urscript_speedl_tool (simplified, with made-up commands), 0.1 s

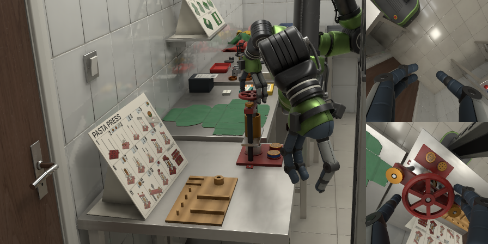R 211 511 1762, 0 100 -1, 43 -1 -90, 105, tips 0 -62 146, 12 60 146, -12 60 146. L 204 412 856, 0 100 0, 49 0 -87, 36, tips 0 27 145, 12 -26 146, -12 -26 147. Base. Camera 1522, -2 32 95, 100 7 0

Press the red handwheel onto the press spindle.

right: speedl(in_tool([0.003, -0.003, -0.009, 0.00, 0.00, 0.00]), a=5)
right: rq_move(44)
right: set_thumb([0.000, 0.000, 0.000])
right: set_index([0.000, 0.000, 0.000])
right: set_middle([0.000, 0.000, 0.000])
left: speedl(in_tool([0.000, 0.000, 0.000, 0.00, 0.00, 0.00]), a=5)
left: rq_move(181)
left: set_thumb([0.000, 0.000, 0.000])
left: set_index([0.000, 0.000, 0.000])
left: set_middle([0.000, 0.000, 0.000])
set_base([0.000, 0.000, 0.00])
